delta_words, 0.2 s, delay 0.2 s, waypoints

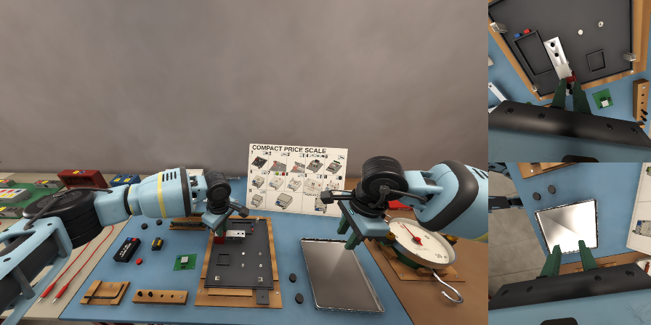R 276 415 261, -1 100 0, 2 0 100, 33. L -78 519 353, 0 100 0, -56 0 -83, 14. Base. Camera 601, 0 55 84, 100 0 0

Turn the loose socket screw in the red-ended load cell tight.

R up 1 tipaway 0 close 1 L right 1 away 4 ccw 46 B500500500
